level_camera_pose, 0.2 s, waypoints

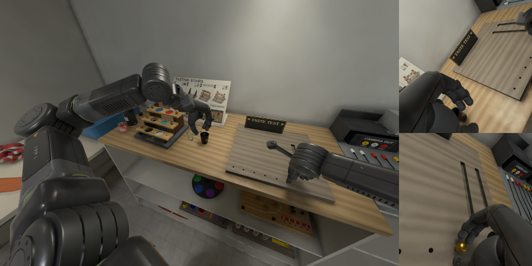R 352 468 317, 0 100 0, 78 0 63, 25, tips 15 27 124, 24 67 125, 6 66 125, -10 40 66, -22 39 60. L -2 277 398, 7 100 6, -79 9 -61, 26, tips 15 -26 125, 24 -67 126, 6 -67 125, -10 -40 66, -22 -39 59. Base. Head 37 34. Camera 513, -2 59 80, 100 3 0
R588617329500600500578500563025t500500500i500500500m500500500r500500500l500500500 L500569350507600506421509439026t500500500i500500500m500500500r500500500l500500500 B500500500 E500500

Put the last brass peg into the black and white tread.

R588617329500600500578500563017t500504500i500496500m500495500
